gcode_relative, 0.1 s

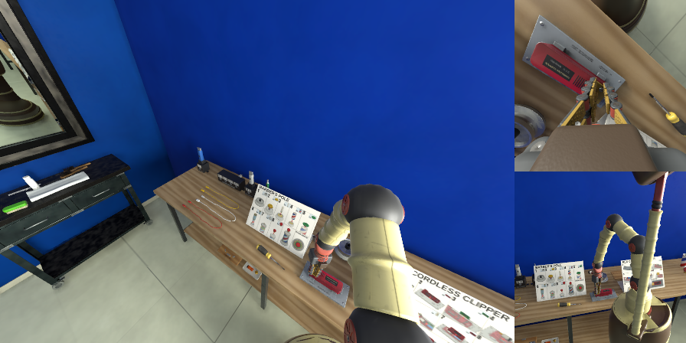R 437 -179 69, -1 0 -100, 10 100 0, 13. Base. Camera 63 176 1014, 80 -13 -59, -16 -99 0

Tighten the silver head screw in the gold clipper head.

G91 G1 X0.7 Y-1.5 Z0.2 A0.0 B0.0 C12.5 S13.6
